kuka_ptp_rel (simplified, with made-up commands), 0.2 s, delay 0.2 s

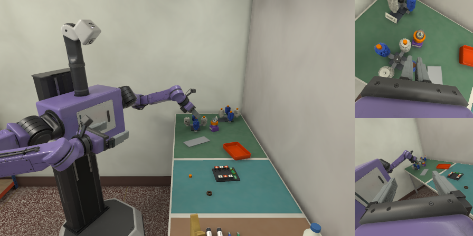R joints 151 87 36 132 13 -57 121, 362 -120 307, -3 100 -7, 99 2 -12, 94. L joints 129 131 63 137 6 108 22, 347 562 118, 40 51 -76, 79 -61 0, 12. Torso joints 571. Camera 948 -638 667, -49 78 -39, 85 52 -1

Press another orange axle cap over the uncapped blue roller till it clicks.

L: GRIP(0.2)
